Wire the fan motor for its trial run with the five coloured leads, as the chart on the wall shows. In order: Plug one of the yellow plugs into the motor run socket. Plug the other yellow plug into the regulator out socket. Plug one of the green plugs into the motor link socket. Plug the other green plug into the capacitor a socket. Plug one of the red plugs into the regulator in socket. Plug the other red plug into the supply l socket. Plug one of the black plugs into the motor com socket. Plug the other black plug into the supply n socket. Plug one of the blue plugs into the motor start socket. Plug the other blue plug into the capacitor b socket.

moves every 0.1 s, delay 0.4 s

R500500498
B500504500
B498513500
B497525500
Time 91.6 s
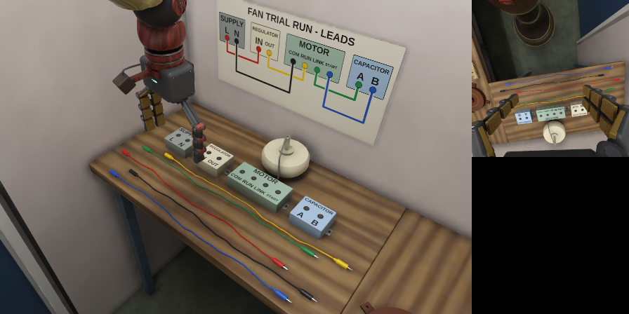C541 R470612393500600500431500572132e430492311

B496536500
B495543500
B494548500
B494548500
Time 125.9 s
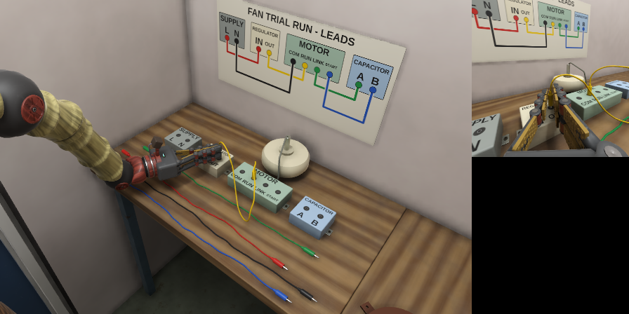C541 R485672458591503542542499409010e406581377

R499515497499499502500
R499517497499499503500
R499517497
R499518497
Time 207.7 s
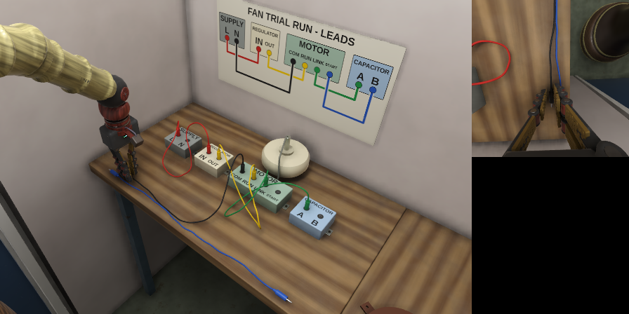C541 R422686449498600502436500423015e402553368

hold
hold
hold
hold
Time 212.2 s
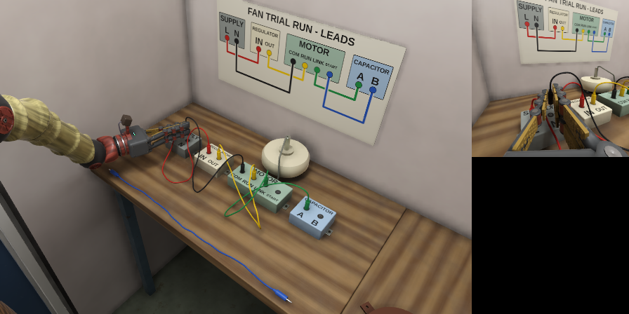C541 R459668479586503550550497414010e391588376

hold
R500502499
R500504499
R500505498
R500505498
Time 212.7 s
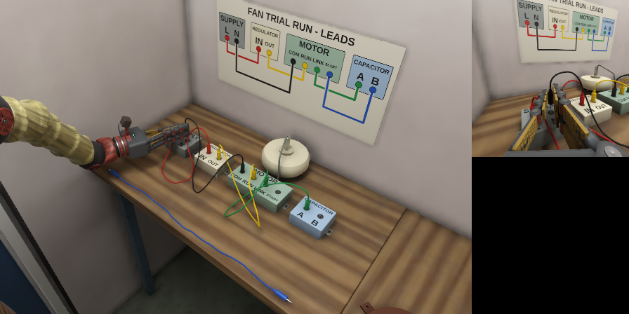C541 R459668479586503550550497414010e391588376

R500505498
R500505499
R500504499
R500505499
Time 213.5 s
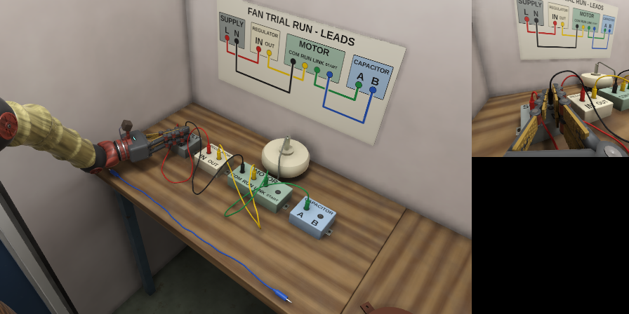C541 R459672479586503550550497414010e391591377

hold
hold
R500505498
R500508498499500501500
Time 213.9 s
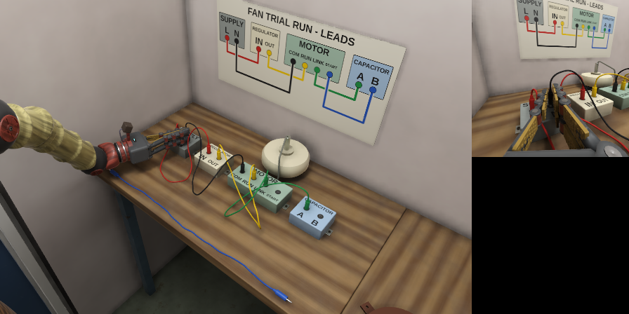C541 R459673479586503550550497414010e391592377

R500511497499500502500
R500515497
R499517497498500502500
R499515496498500502500
R499515496
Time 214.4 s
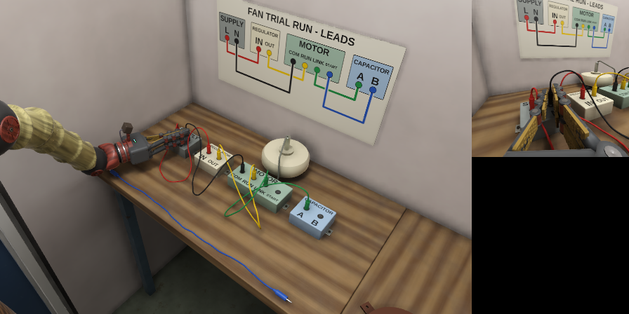C541 R459674479586503550550497414010e391593377

hold
hold
R499514496
hold
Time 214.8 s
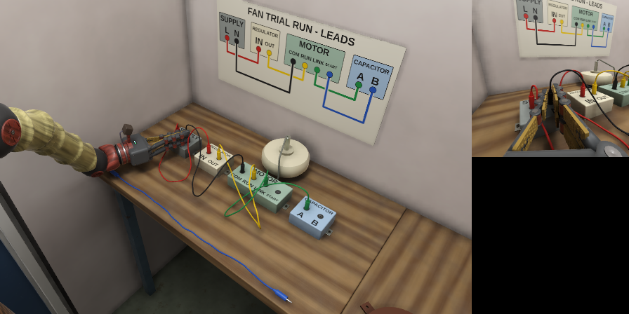C541 R459675479587502550550497413010e391595378

hold
R500509497
R500505497498499502500
R500501498499499501500
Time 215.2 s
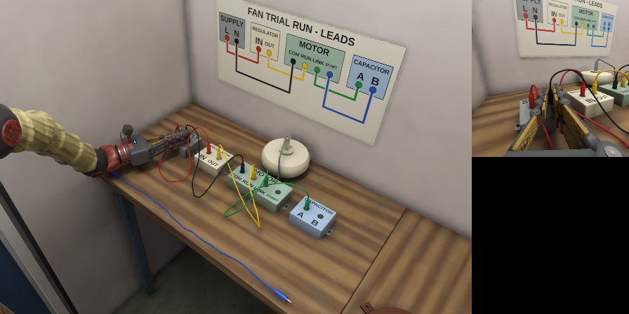C541 R459675479587502550550497413010e391595378

R500499498
hold
R500498498500500500500
hold
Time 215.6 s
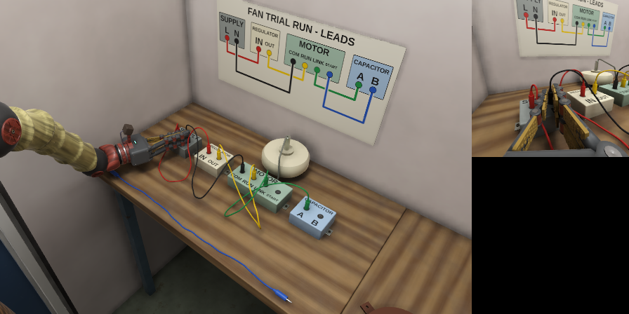C541 R459675479586503550550497414010e391594378

hold
R500498498500500500512
hold
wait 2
R500500499
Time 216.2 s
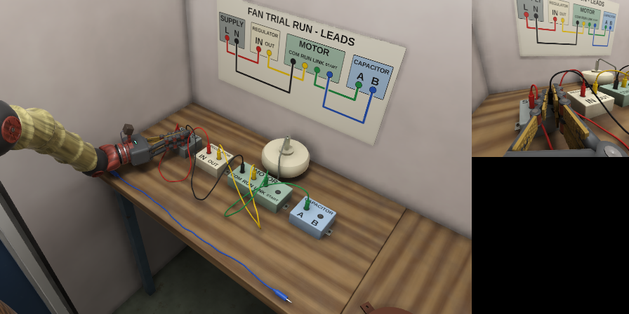C541 R459675479586504551551497414010e391593377

hold
R498500499
R496499497
R491498493
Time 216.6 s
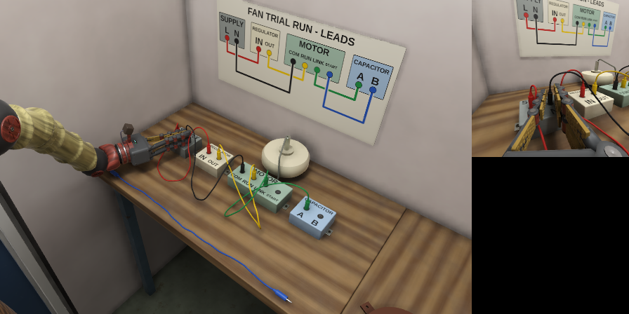C541 R459674479586504550551497414022e392593377

R484495489
R480487484501502502508
R480476479502504506500
R484465475503505511500
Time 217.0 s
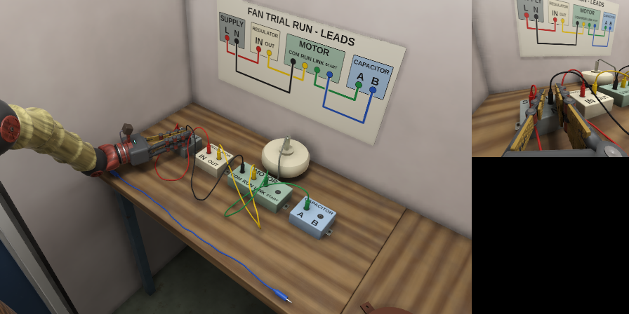C541 R458674479586504550551497414022e391592377

R490458471503507516500
R494454469503510519500
R496453467503512522500
R496455465504513525500
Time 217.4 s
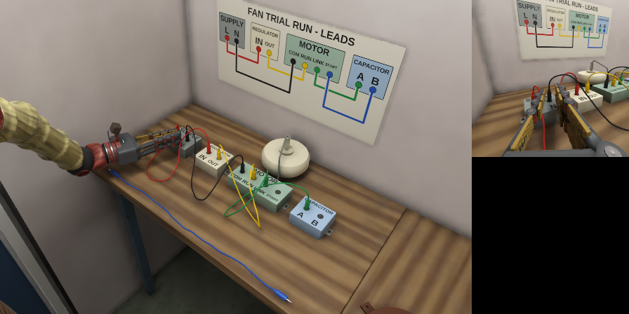C541 R451670473587506549549500413022e387584374

R495461465504514526500
R492468468503514526500
R488478471502514526500
R485485475502514526500
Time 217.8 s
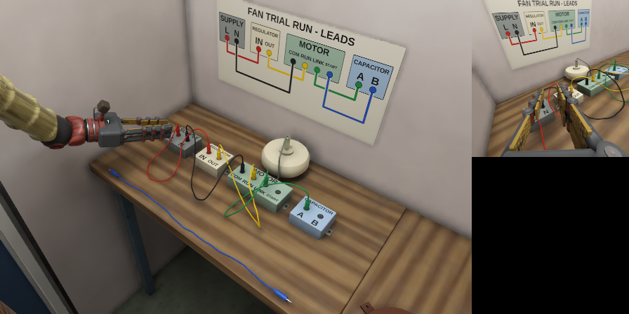C541 R447650459587530538535516408030e384549359

R482494479502514527500
R480501484502514527500
R477509489502515526500
R473517493501515526500
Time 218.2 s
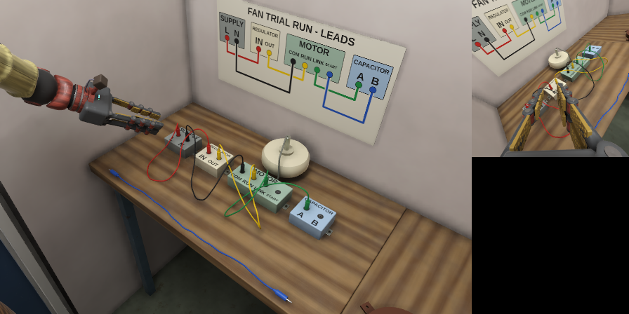C541 R444638446577559525509528404030e385529348

R471525499501514527500
R469531504501514527500
R468538508501515526500
R468544511501514525500
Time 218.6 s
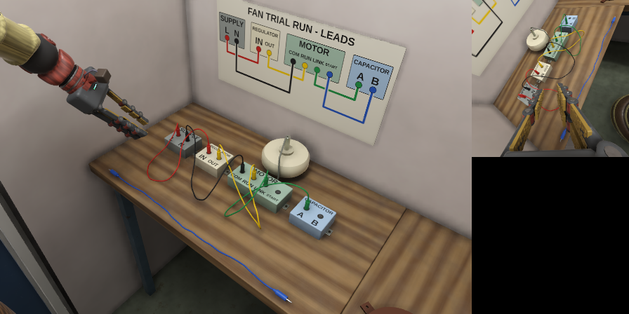C541 R435639441554583513479529406030e388521348

R470548513500513524500
R474547513501512521500
R481540510501509516500
R488530506501506510500
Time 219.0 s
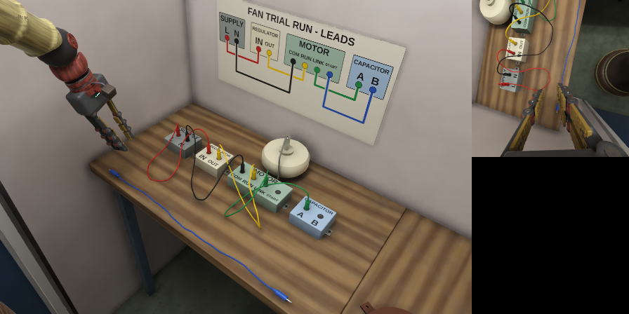C541 R422653443523597506452516414030e393526357

R495517503501503506500
R498509501
R500503500
hold
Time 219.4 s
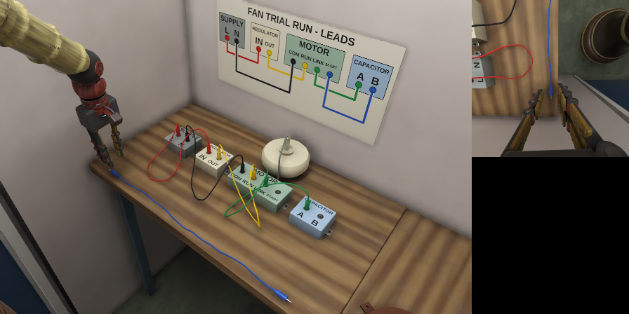C541 R413669447500600504438503421030e396534365

hold
R501506499500500500492
R501512499
R501519500
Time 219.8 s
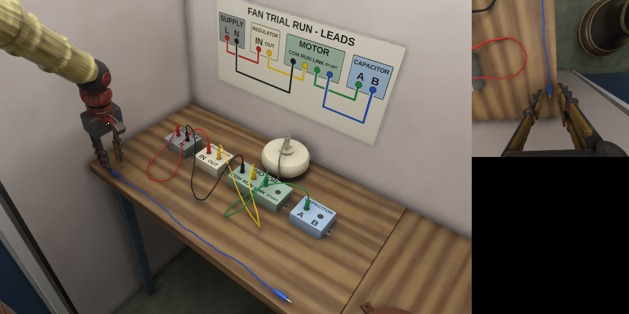C541 R411674448494600504436500423030e398538367

R501522500
R500522500
R499518499
R499511499
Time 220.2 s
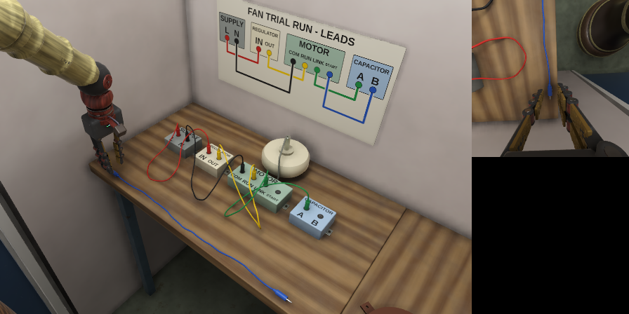C541 R411677448494600504436500423029e398541369

R500507499
hold
hold
hold
